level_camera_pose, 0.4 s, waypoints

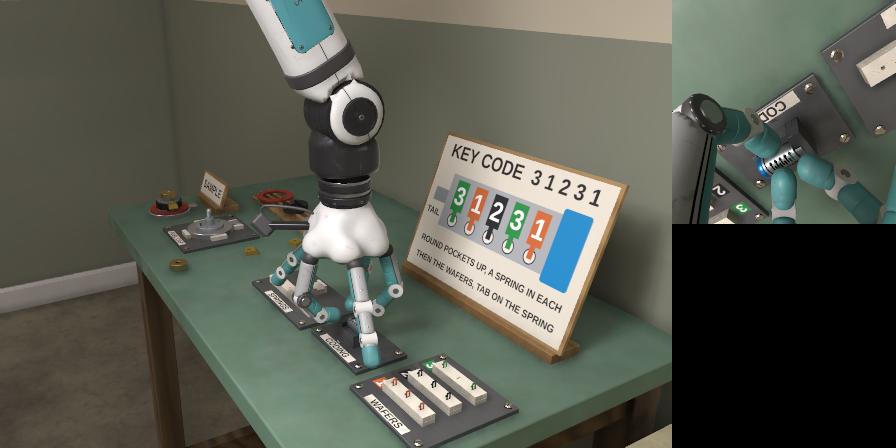R 12 387 700, 2 100 0, 86 -1 50, 18, tips 0 -17 133, 113 -37 129, 10 14 133, -10 14 133, -113 -37 129. Base. Camera 426, 0 36 93, 100 0 0
R503597425502600500586499550018t500500500i500500500m500500500r500500500l500500500 B500500500

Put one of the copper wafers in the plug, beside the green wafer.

R512596402496600498586505550018
